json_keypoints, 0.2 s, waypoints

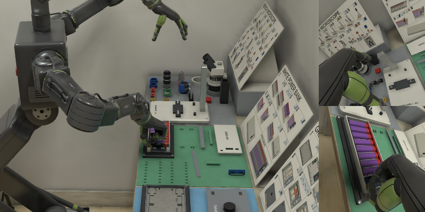R 372 -222 817, -3 -2 -100, 81 59 -4, 0, tips 17 40 106, 19 51 108, 7 44 72, -10 40 64, -21 39 58. L 490 67 1117, 0 0 -100, -100 0 0, 96, tips 15 12 123, 21 -106 124, 4 -106 125, -13 -107 122, -28 -104 102. Base. Camera 112 -1842 1743, 16 89 -43, 98 -17 1
{"right": {"points": [375.7, -218.9, 937.0, 363.7, -227.6, 817.5, 379.9, -215.9, 816.7], "thumb": [17.1, 39.9, 106.3], "index": [19.1, 51.1, 108.1], "middle": [6.6, 43.8, 72.1], "ring": [-9.8, 40.4, 64.0], "little": [-21.3, 39.4, 57.9]}, "left": {"points": [490.0, 66.9, 1237.1, 431.9, 67.0, 1117.2, 547.9, 67.1, 1117.1], "thumb": [15.1, 12.0, 123.1], "index": [21.1, -105.7, 124.2], "middle": [4.0, -106.2, 125.3], "ring": [-12.5, -106.9, 121.5], "little": [-28.1, -104.4, 102.2]}, "base": [0.0, 0.0, 0.000]}

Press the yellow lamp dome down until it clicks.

{"right": {"points": [372.7, -220.9, 936.9, 366.2, -229.4, 817.0, 378.6, -213.7, 816.9], "thumb": [17.4, 42.3, 105.0], "index": [19.5, 49.0, 106.5], "middle": [6.6, 43.8, 69.1], "ring": [-9.8, 40.4, 61.0], "little": [-21.2, 39.4, 56.0]}, "left": {"points": [490.1, 67.2, 1236.6, 432.1, 67.2, 1116.7, 548.1, 67.4, 1116.6]}, "base": [-0.1, -0.2, 0.000]}
